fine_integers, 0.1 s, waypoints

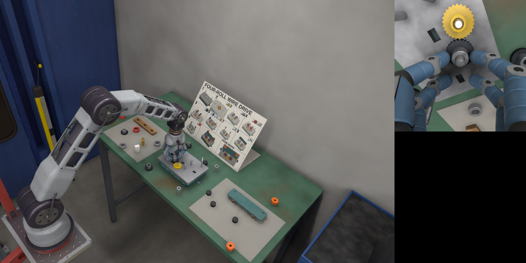R 897 -61 70, -1 1 -100, -90 43 1, 24, tips 18 -20 147, 18 20 146, -18 19 146, -18 -19 146. Base. Camera 125 -819 1156, 59 48 -65, 69 -72 9
89671,-6149,7026,-16788,26538,187,2442,1787,-2016,14654,1842,2026,14638,-1842,1933,14623,-1842,-1935,14624,0,0,0

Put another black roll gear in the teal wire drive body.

89681,-6152,7001,-16614,26646,147,2410,1783,-1998,14650,1842,2050,14637,-1842,1997,14628,-1842,-1999,14629,-58,1,-1
